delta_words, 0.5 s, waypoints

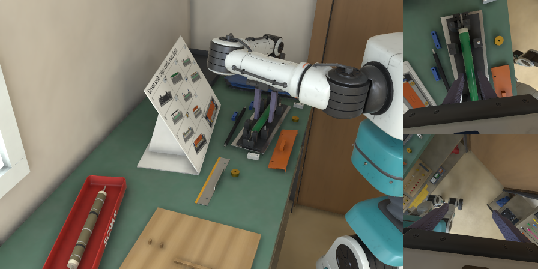R 788 461 1175, 0 100 0, 96 0 28, 128. L 220 741 1228, 0 100 0, 90 0 -43, 40. Base. Camera 782, 0 55 83, 100 -1 0

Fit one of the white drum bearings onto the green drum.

R right 0 L right 16 up 48 away 15 ccw 1 open 10 B500500500
